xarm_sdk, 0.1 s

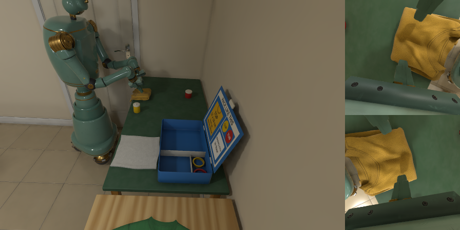R 523 -74 836, 43 18 -89, 90 -9 42, 0. L 524 40 840, 43 -19 -88, -90 -8 -42, 0. Base. Camera 755 -1423 1597, 2 80 -59, 100 1 5
right.set_servo_cartesian([523.5, -74.2, 835.5, 154.9, -11.4, 89.4])
right.set_gripper_position(0)
left.set_servo_cartesian([524.1, 39.7, 839.8, -154.6, -11.8, -90.5])
left.set_gripper_position(0)
base.move(0.0, 0.0, 0.0)

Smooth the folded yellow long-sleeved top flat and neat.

right.set_servo_cartesian([549.3, -74.5, 833.2, 157.2, -11.8, 89.5])
left.set_servo_cartesian([550.7, 39.0, 836.4, -156.7, -12.1, -90.5])
base.move(-0.1, 0.0, 0.0)
